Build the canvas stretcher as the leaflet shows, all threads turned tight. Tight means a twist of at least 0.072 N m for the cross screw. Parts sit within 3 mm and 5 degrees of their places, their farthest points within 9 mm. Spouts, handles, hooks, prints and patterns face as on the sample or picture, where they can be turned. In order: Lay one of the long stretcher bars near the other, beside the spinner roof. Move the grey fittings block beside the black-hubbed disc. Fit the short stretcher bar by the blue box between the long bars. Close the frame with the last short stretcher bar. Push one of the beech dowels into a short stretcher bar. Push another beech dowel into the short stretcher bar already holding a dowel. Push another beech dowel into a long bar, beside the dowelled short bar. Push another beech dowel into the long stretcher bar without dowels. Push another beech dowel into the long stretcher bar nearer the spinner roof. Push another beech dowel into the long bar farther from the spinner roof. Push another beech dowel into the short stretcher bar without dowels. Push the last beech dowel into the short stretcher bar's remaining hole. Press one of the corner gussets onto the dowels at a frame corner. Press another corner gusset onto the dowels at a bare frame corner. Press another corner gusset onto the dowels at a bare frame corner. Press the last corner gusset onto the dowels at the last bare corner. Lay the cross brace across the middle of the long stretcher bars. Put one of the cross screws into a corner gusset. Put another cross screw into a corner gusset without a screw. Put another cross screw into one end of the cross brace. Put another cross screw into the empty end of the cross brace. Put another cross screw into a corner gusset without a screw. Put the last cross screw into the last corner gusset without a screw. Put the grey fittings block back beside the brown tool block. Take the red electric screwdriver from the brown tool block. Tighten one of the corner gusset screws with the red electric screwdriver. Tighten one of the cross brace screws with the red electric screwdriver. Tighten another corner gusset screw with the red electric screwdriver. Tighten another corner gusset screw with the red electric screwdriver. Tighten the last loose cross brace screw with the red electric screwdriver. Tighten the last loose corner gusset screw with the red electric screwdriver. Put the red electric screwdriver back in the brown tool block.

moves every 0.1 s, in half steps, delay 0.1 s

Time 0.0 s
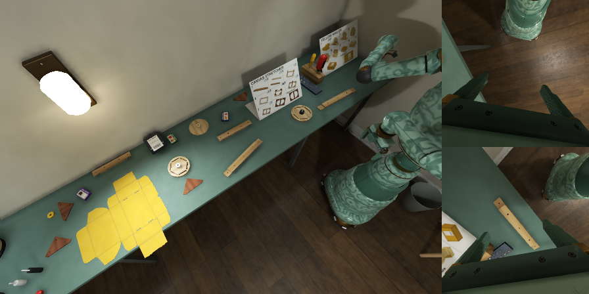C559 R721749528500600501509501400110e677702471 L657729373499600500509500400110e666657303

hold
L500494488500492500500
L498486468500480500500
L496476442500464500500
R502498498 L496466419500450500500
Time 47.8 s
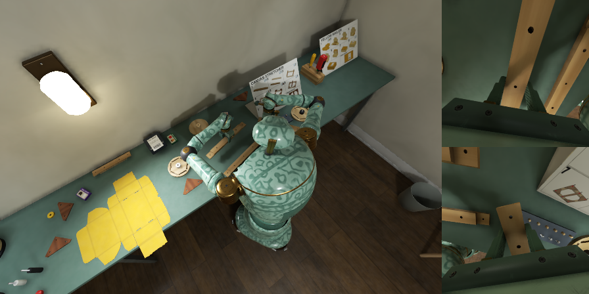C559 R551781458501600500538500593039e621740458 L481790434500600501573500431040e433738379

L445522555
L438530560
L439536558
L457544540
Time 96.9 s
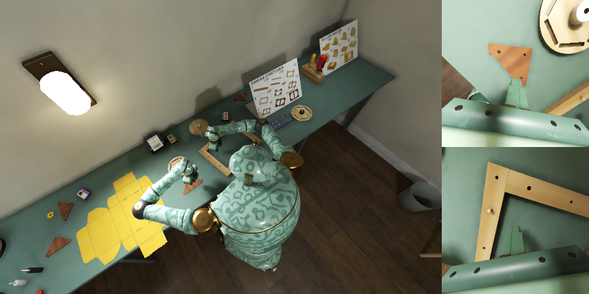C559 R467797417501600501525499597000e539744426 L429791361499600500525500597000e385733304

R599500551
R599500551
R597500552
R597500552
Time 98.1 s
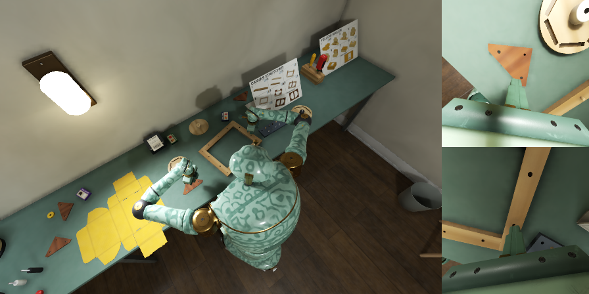C559 R528797449501600499525501597000e595737423 L429791361499600500525500597000e385733304

R594500550
R583500544
R568502537
R540508521
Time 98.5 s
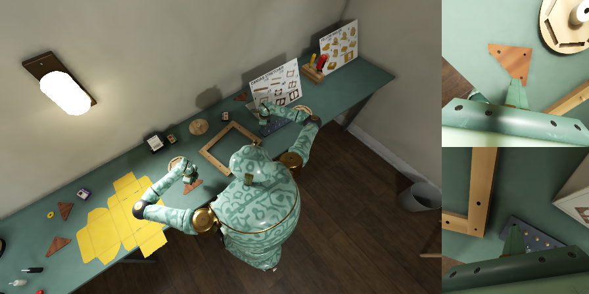C559 R549797460500600499525501597000e607734417 L429791361499600500525500597000e385733304

R516514507
R502512500
hold
hold
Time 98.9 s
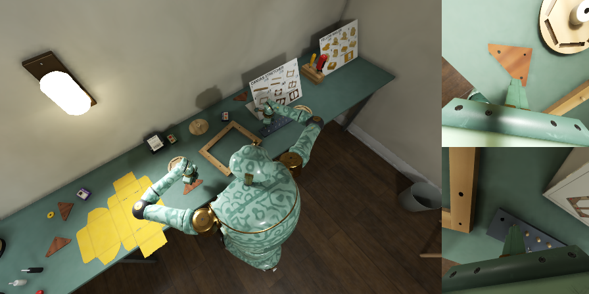C559 R553800462501600499525501597000e608735416 L429791361499600500525500597000e385733304

hold
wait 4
R498500500500500500522
hold
hold
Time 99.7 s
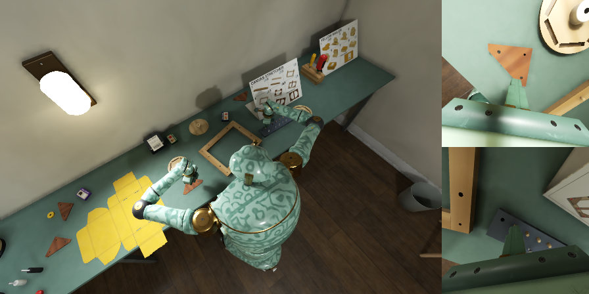C559 R552800462501600499525501597009e608735417 L429791361499600500525500597000e385733304

R502498498
hold
hold
hold
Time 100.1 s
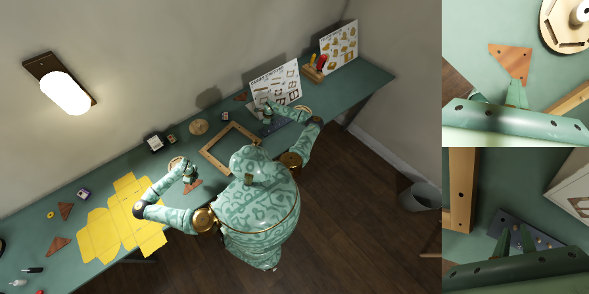C559 R552800462501600499525501597022e608735417 L429791361499600500525500597000e385733304

R500506498
R502514498
R502516498
R500512498
R500506498
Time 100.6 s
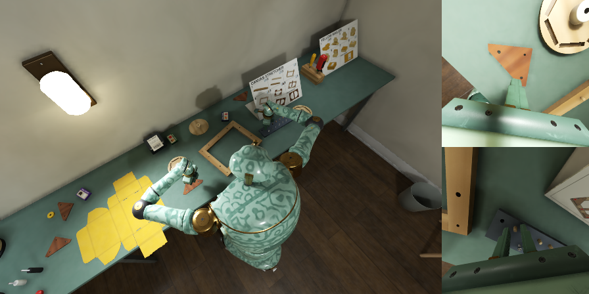C559 R552802461501600499525501597022e608736417 L429791361499600500525500597000e385733304

hold
hold
R500498500500500500478
hold
hold
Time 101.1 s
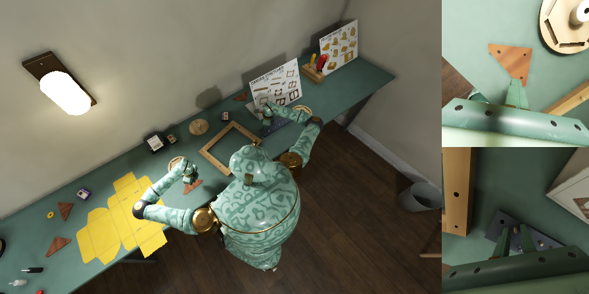C559 R552803461501600499525501597022e607736417 L429791361499600500525500597000e385733304

hold
hold
hold
R500478498
R495458493
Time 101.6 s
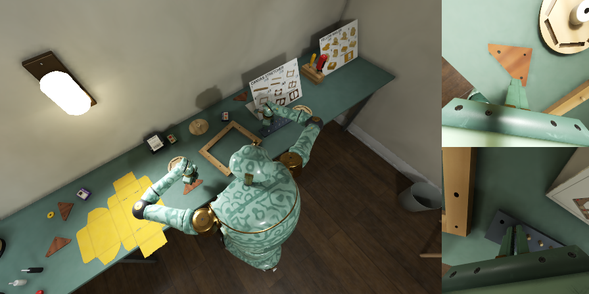C559 R552803461501600499525501597006e607736417 L429791361499600500525500597000e385733304

R470460471
R444476447
R424488430
R419494425
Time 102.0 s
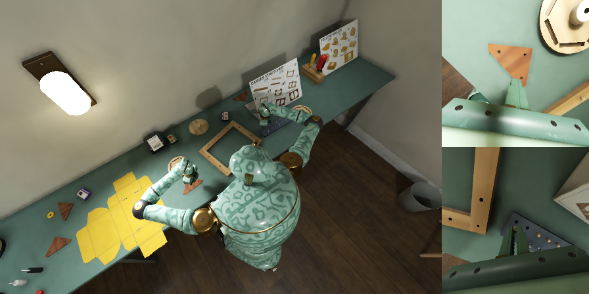C559 R544796454501600499525500597006e607734417 L429791361499600500525500597000e385733304

R419498425
R420500427
R420500427
R419498425
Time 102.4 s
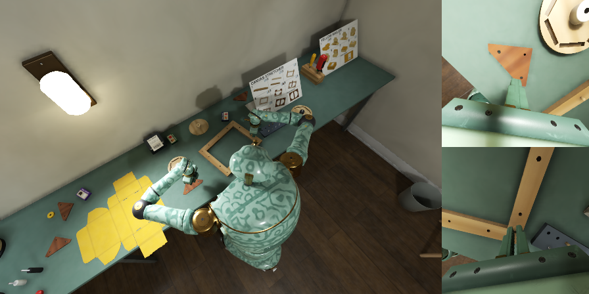C559 R527795439501600499525500597006e599737422 L429791361499600500525500597000e385733304

R417498426
R417500426
R419500425
R419498425
